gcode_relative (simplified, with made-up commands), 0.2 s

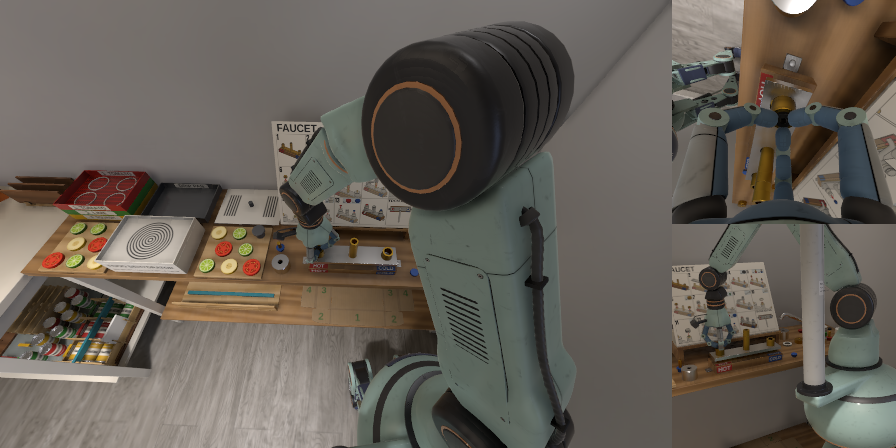R 375 214 80, 0 -7 -100, 93 -38 3, 14, tips 0 -16 132, 13 6 132, -12 6 133. Base. Camera 43 202 689, 56 -7 -82, -12 -99 0

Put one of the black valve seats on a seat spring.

G91 G1 X0.1 Y0.1 Z-0.6 A0.0 B0.0 C0.0 S0.0
M100 (index) 2.1 1.4 1.3
M100 (middle) -0.9 1.3 0.8
